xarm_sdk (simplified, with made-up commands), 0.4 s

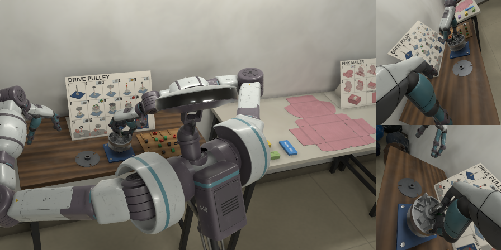R 687 -113 95, 12 -5 -99, 80 60 7, 1, tips 24 43 133, 27 72 135, 9 56 79. L 784 217 152, 0 0 -100, -23 97 0, 119, tips 22 14 152, 30 -129 154, 5 -130 155. Camera -622 759 1326, 58 -57 -59, -62 -77 13
right.set_servo_cartesian([687.1, -113.2, 95.1, 175.9, 6.5, 126.3])
right.set_gripper_position(7)
right.move_thumb(24.1, 42.5, 133.0)
right.move_index(27.1, 71.8, 134.8)
right.move_middle(8.5, 56.1, 78.7)
left.set_servo_cartesian([783.6, 216.7, 152.1, 179.8, -0.1, -166.6])
left.set_gripper_position(850)
left.move_thumb(21.9, 13.9, 151.6)
left.move_index(30.4, -129.5, 153.7)
left.move_middle(5.3, -130.1, 154.8)

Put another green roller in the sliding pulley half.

right.set_gripper_position(51)
right.move_thumb(24.2, 38.1, 133.0)
right.move_index(27.1, 76.5, 134.9)
right.move_middle(8.6, 56.1, 78.6)
left.set_servo_cartesian([783.3, 216.7, 151.9, 179.8, -0.1, -166.6])
left.set_gripper_position(847)
left.move_thumb(21.8, 14.1, 151.8)
left.move_index(30.3, -129.1, 153.7)
left.move_middle(5.3, -130.0, 154.7)
